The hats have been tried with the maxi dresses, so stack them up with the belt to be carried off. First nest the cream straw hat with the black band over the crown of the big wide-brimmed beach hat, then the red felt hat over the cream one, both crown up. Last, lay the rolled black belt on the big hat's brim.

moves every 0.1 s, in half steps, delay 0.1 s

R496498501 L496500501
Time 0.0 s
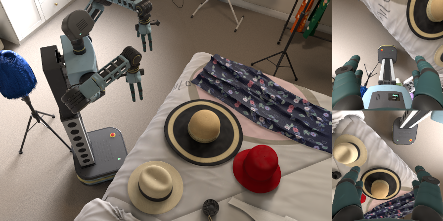C553 R471772489500600500469500595112t519434631i519566631m481566631r481434631e415735441 L481768575500600500532500405112t519566631i519434631m481434631r481566631e422728621

R497494503 L497494503
R497484503e502486500 L497484503e502486500
R497470503e502468500 L497468503e500470500
R496452501e500454500 L496452501e500454500
R496438501e500444502 L496440501e502448498
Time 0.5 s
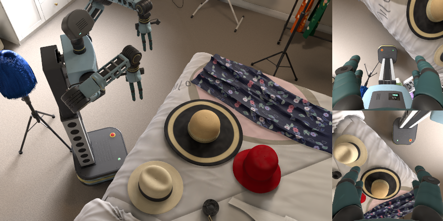C553 R471769489500600500469500595112t519434631i519566631m481566631r481434631e415733441 L481766575500600500531500405112t519566631i519434631m481434631r481566631e422726621

R496432501e501442504 L496434501e501446496
R496438501e501442504 L496438501e501446496
R496444501e500446502 L498444502e502448498
R498448502e502448500 L497448503e500448500
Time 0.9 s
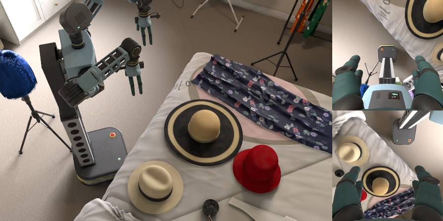C553 R471759489500600500469500595112t519434631i519566631m481566631r481434631e415724441 L481755574500600500531500405112t519566631i519434631m481434631r481566631e422717621

R498448502e502448500 L497450503e500448500
R497448503e502448500 L496448501e500448500
R496446501e500448500 L496446501e502448500
R496446501e500446500 L496446501e502448500
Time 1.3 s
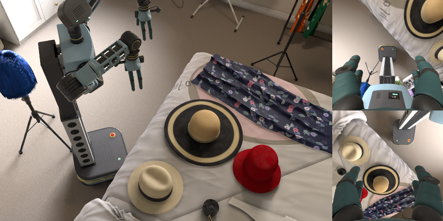C553 R471750489500600500469500595112t519434631i519566631m481566631r481434631e415715441 L481746575500600500531500405112t519566631i519434631m481434631r481566631e422708621

R496446501e500446500 L497446503e502448500
R497454503e502448498 L497454503e500448502
R497466503e501456496 L497466503e501454504
hold
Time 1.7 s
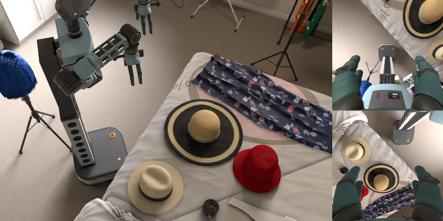C553 R471741489500600500469500595112t519434631i519566631m481566631r481434631e415706441 L481737575500600500531500405112t519566631i519434631m481434631r481566631e422699621

R496492501
hold
L496496501
L496496501
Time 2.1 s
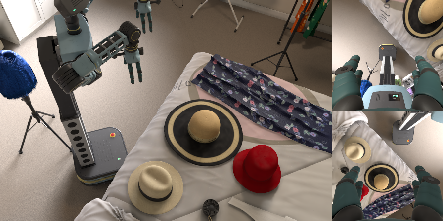C553 R471739489500600500469500595112t519434631i519566631m481566631r481434631e415702440 L481735575500600500531500405112t519566631i519434631m481434631r481566631e422695621

hold
R497498503
R500500508504496499500
R509506521512490499500e512502497
R523516538524480499500e521506493
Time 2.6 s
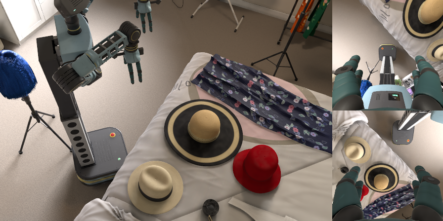C553 R471739489500600500468499595112t519434631i519566631m481566631r481434631e415702440 L481735574500600500531500405112t519566631i519434631m481434631r481566631e422695621

R537526557540470497500e530510489
R550530577556462494500e542518484
R564530594569456487500e549528479
R577528606581458478500e556538477
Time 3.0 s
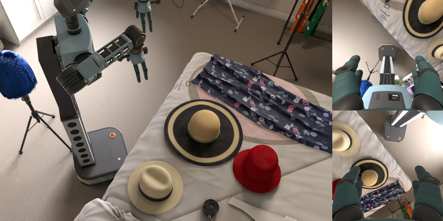C553 R477743498499598520454482587112t519434631i519566631m481566631r481434631e420704439 L481735575500600500531500405112t519566631i519434631m481434631r481566631e422695621

R595524612589464468500e562548474
R614520606595476458500e566556473
R636520586595494448500e568566474
R658530557585518440500e564578473
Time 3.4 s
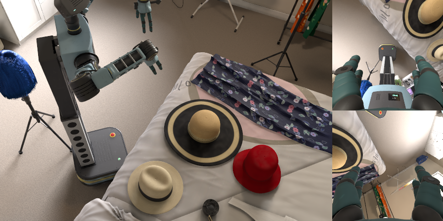C553 R492747517502577564432454557112t519434631i519566631m481566631r481434631e430710436 L481735574500600500531500405112t519566631i519434631m481434631r481566631e422695621

R676554518569542435500e558588475
R685586475548566440500e552600476
R689612427532590452500e547610481
R689610386532610476500
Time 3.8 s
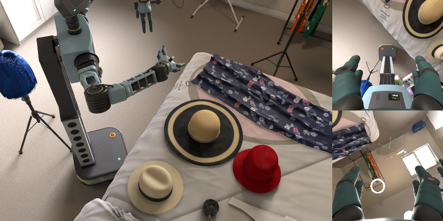C553 R522754524534536587424456548112t519434631i519566631m481566631r481434631e441724431 L481735574500600500531500405112t519566631i519434631m481434631r481566631e422695621

R682586354548620505500
R660564337572618527500e519674502
R630568329586612538500e514666517
R595598329590606543500e503662530
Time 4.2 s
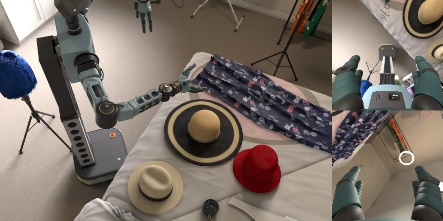C553 R555768502582515555462442572112t519434631i519566631m481566631r481434631e447749429 L481735574500600500531500405112t519566631i519434631m481434631r481566631e422695621

R559628341586598546500e499650541
R525652365579586550500e493636549
R499662394568574548500e491618551
R480656422558562546500e489598552
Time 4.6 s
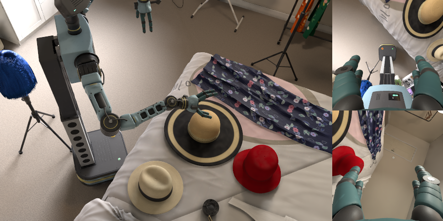C553 R569788474596524512517410540112t519434631i519566631m481566631r481434631e446773434 L481735574500600500531500405112t519566631i519434631m481434631r481566631e422695621

R472636447548552538500e492578547
R470608468536538531500e494556538
R476572483523526521500e496538528
R484540491513514513500
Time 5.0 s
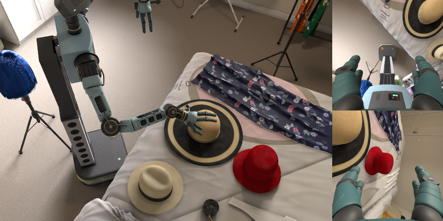C553 R566812462588546493546411502112t519434631i519566631m481566631r481434631e444787442 L481735574500600500531500405112t519566631i519434631m481434631r481566631e422695621

hold
hold
hold
hold
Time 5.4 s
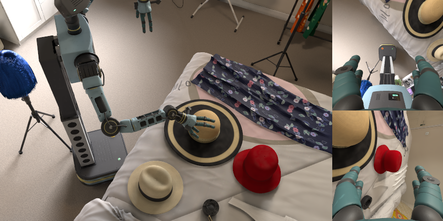C553 R564818461585552490551414494112t519434631i519566631m481566631r481434631e444789444 L481735574500600500531500405112t519566631i519434631m481434631r481566631e422695621

hold
R497496503
R495494503
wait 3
R497530505
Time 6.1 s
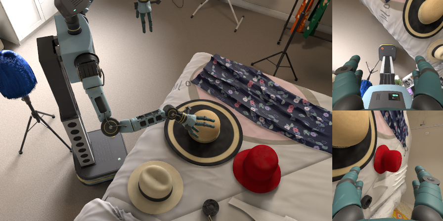C553 R564817461585552490551414494112t519434631i519566631m481566631r481434631e444789443 L481735574500600500531500405112t519566631i519434631m481434631r481566631e422695621

R500564508
R503598512
R505612515
R506614517
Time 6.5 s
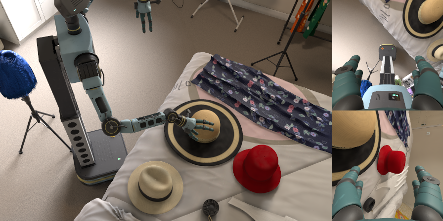C553 R565829462585552490551414494112t519434631i519566631m481566631r481434631e444793447 L481735574500600500531500405112t519566631i519434631m481434631r481566631e422695621

R505608523
R512584534
R520560551
R527532564
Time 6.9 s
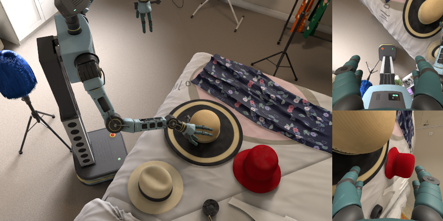C553 R567846466585552490551414494112t519434631i519566631m481566631r481434631e445800457 L481735574500600500531500405112t519566631i519434631m481434631r481566631e422695621

R531514573
R534502576
R536498578
R536498578
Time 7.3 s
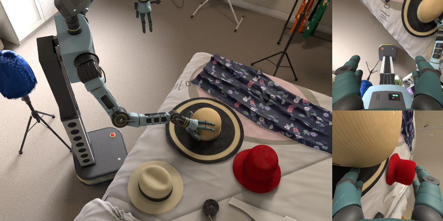C553 R573849478585552490551414494112t518434631i519566631m481566631r481434631e451803468 L481735574500600500531500405112t519566631i519434631m481434631r481566631e422695621

R536498580
R536498580
R536496580
R536496578t501500500
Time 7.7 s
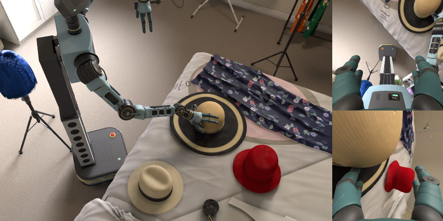C553 R579849491585552490551414494112t518434631i519566631m481566631r481434631e458802479 L481735574500600500531500405112t519566631i519434631m481434631r481566631e422695621

R536496576
R532496571
R529496563
R516496544500500500500
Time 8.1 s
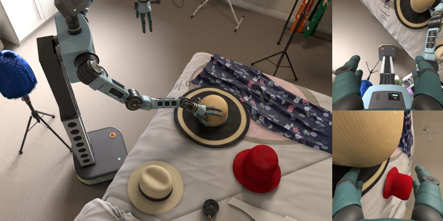C553 R586849503585552490551414494112t519434631i519566631m481566631r481434631e467797492 L481735574500600500531500405112t519566631i519434631m481434631r481566631e422695621

R505496523
hold
hold
hold
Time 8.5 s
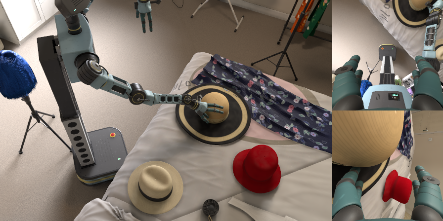C553 R588849507585552490551414494112t519434631i519566631m481566631r481434631e471792497 L481735575500600500531500405112t519566631i519434631m481434631r481566631e422695621

hold
hold
hold
R494496499
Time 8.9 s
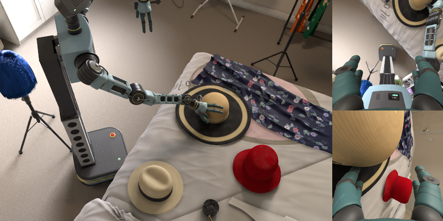C553 R588849507585552490551414494112t519434631i519566631m481566631r481434631e471792497 L481735575500600500531500405112t519566631i519434631m481434631r481566631e422695621

hold
hold
hold
hold
R484472475
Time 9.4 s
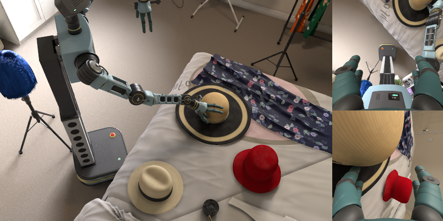C553 R587849507585552490551414494112t519434631i519566631m481566631r481434631e471792497 L481735574500600500531500405112t519566631i519434631m481434631r481566631e422695621

R472450449e451552429
R455430420e434558398
R444424408500500500500
R439434401500508500500
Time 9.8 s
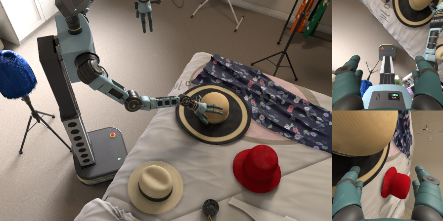C553 R584843500585552490551415494112t519434631i519566631m481566631r481434631e464799488 L481735575500600500531500405112t519566631i519434631m481434631r481566631e422695621

R438450397500518500500
R435470394500526500500
R432482388500534500500
R429490385500536500500
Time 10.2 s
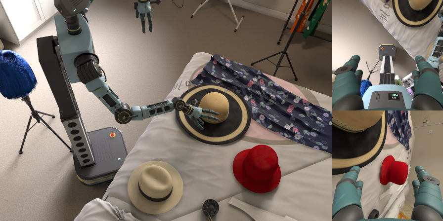C553 R574834483584552484551415489112t519434631i519566631m481566631r481434631e454804473 L481735574500600500531500405112t519566631i519434631m481434631r481566631e422695621

R428492379500538500500
R427494377500538500500
R427492377500538500500e451504466
R426494379500538500500
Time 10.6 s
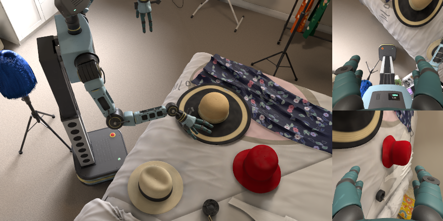C553 R563833463579553468548415479112t519434631i519566631m481566631r481434631e444807467 L481735574500600500531500405112t519566631i519434631m481434631r481566631e422695621

R428492379498538500500
R428494379498538500500
R426494379498536500500
R426494379500536500500
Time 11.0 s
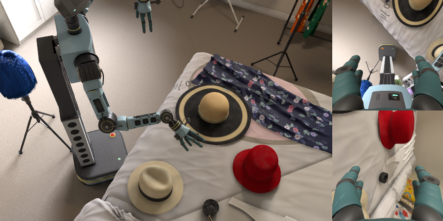C553 R551832442570553452543415469112t519434631i519566631m481566631r481434631e436807461 L481735574500600500531500405112t519566631i519434631m481434631r481566631e422695621

R426494379500538500500
R428492379500538500500e477494479
R426494379500538502500e481492480
R428492379500538502500e485490479
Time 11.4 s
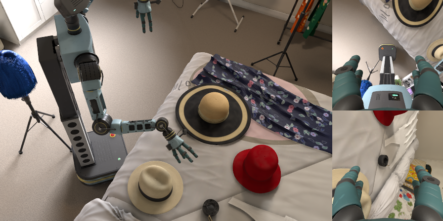C553 R539832421559553439536416461112t519434631i519566631m481566631r481434631e430806458 L481735574500600500531500405112t519566631i519434631m481434631r481566631e422695621

R426492379500538502500e490490482
R428494379498538500500
R426494379498536500500
R425494377500536500500
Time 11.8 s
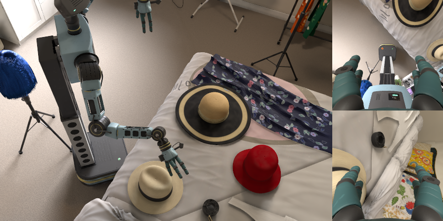C553 R527831400544554429528416454112t519434631i519566631m481566631r481434631e427805454 L481735574500600500531500405112t519566631i519434631m481434631r481566631e422695621

R428492381500536502500
R435494392500534502500
R442494406500530500500
R453496429500524500500
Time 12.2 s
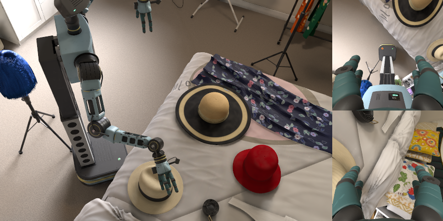C553 R515830380529555421519416449112t519434631i519566631m481566631r481434631e428802451 L481735574500600500531500405112t519566631i519434631m481434631r481566631e422695621

R464496449500518500500
R477496470
hold
hold
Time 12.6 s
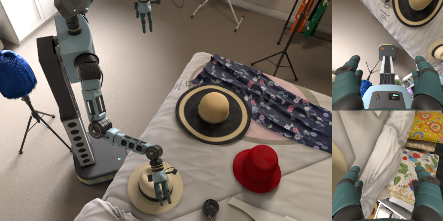C553 R509829369520555419513416447112t519434631i519566631m481566631r481434631e430801449 L481735574500600500531500405112t519566631i519434631m481434631r481566631e422695621

hold
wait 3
R498500502
hold
hold
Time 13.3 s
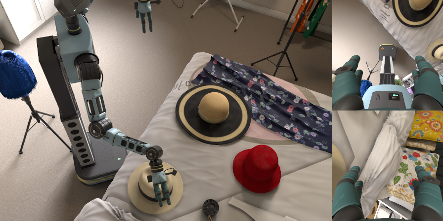C553 R509830369519555419513416447112t519434631i519566631m481566631r481434631e430801449 L481735574500600500531500405112t519566631i519434631m481434631r481566631e422695621

R498498502
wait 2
R498524502e502498500
R497550503
R497574503
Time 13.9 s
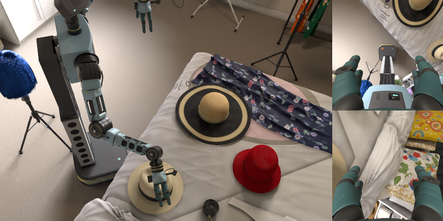C553 R509832369519555419513416447112t519434631i519566631m481566631r481434631e430800449 L481735575500600500531500405112t519566631i519434631m481434631r481566631e422695621

R496576509
R492560528
R486536548
R482514566
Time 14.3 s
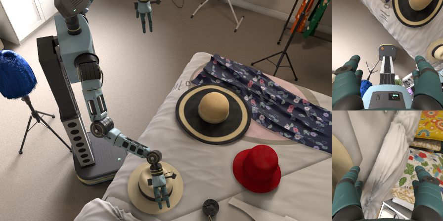C553 R508844371519555419513416447112t519434631i519566631m481566631r481434631e431802452 L481735574500600500531500405112t519566631i519434631m481434631r481566631e422695621

R479504572
R480500574t499499500
R482500574e465518526
R482498574
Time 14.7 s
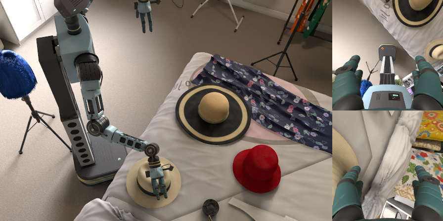C553 R505845383519555419513416447112t519435632i519566631m481566631r481434631e425806457 L481735575500600500531500405112t519566631i519434631m481434631r481566631e422695621

R482498574
R480500574t500499499
R480498574
R480498574
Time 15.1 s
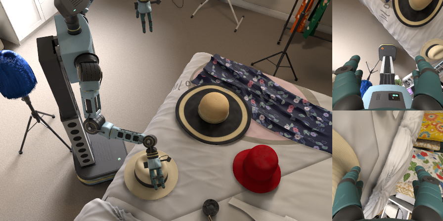C553 R503845395520555419513416447112t518435632i519566631m481566631r481435631e419809462 L481735574500600500531500405112t519566631i519434631m481434631r481566631e422695621

R482498574
R482500574e478510528
R482500574e477508526
R482500568
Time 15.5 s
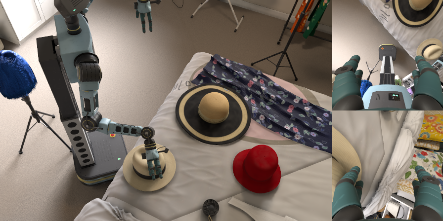C553 R500845408519555419513416447112t518434631i519566631m481566631r481435631e414812467 L481735575500600500531500405112t519566631i519434631m481434631r481566631e422695621

R485498559
R488498540
R493498522r500499499
Rr500498499
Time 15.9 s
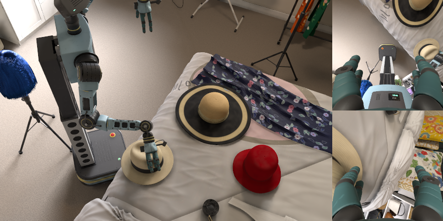C553 R497845417519555419513416447112t518434631i519566631m481566631r481435632e411813471 L481735575500600500531500405112t519566631i519434631m481434631r481566631e422695621

R498500502
hold
hold
hold
R497466497t500513500i500488500m500488500r500512500
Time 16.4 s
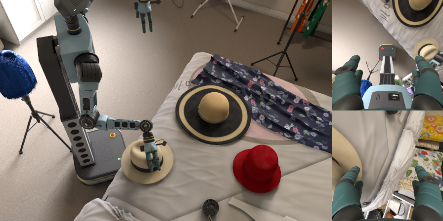C553 R497845417519555419513416447112t518434631i519566631m481566631r481434631e411813472 L481735574500600500531500405112t519566631i519434631m481434631r481566631e422695621

R497436497498500498500
R488426509493494497500t500512500i500489500m500489500r500512500
R474440528488486494500t500511500i500490500m500490500r500511500
R455466553481476490500t500512500i500489500m500489500r500511500e411482504
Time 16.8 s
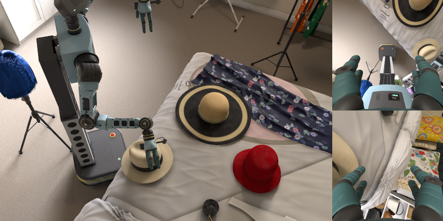C553 R497838417520554418513416447093t518446631i519555632m481555632r481445631e410813471 L481735574500600500531500405112t519566631i519434631m481434631r481566631e422695621

R443488574475470487500t500512500i500489500m500489500r500512500e385470509
R435502586472466486500t500512500i500490500m500490500r500511500e378458513
R434508591472464486500t500512500i500490500m500490500r500511500e385450516
R434510589472464484500t500512500i500489500m500489500r500512500e394444512
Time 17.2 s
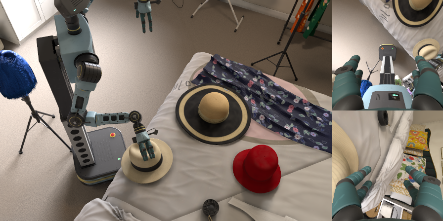C553 R490833428536542417514409461068t518460631i519544632m481544632r481457631e393808472 L481735574500600500531500405112t519566631i519434631m481434631r481566631e422695621

R434512589472464484500t500512500i500489500m500489500r500512500e407440507
R433516583472464484500t500511500i500489500m500489500r500512500e421438497
R429520577472462486500t500505500i500488500m500488500r500512500e435436486
R419528569479460488500t500504500i500494500m500494500r500506500e442430470
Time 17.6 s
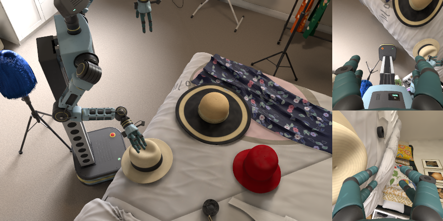C553 R479835442556524421512403479042t518474631i519532632m481532632r481470631e376799473 L481735575500600500531500405112t519566631i519434631m481434631r481566631e422695621

R410536565486456491500i500493500m500493500r500505500
R400544555492454492500t500504499i500495498m500495498r500505498
R396552548494452493500t500508497i500487496m500487496r500512496e488434429
R398556539497452495500t501500500i500498500m500498500r500501500e523450403
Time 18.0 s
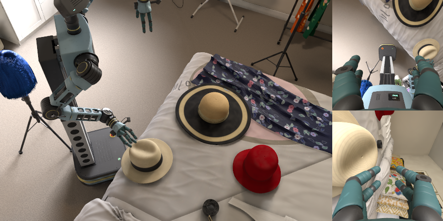C553 R465840453574512434509401492030t518478631i519524632m481524632r481477631e367787467 L481735575500600500531500405112t519566631i519434631m481434631r481566631e422695621

R403560532497452495500t500498501e540470407
R413566524497456495500
R424576519497460497500
R442590517498472498500i500501500m500501500
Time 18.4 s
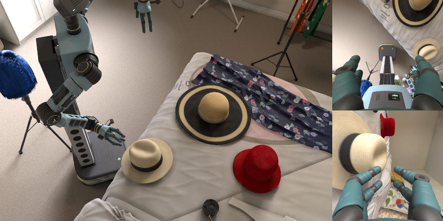C553 R449849460590508457507400496026t519479631i519521631m481521631r481479631e372781454 L481735574500600500531500405112t519566631i519434631m481434631r481566631e422695621

R460600513
R477608509
R491610504
R498604502
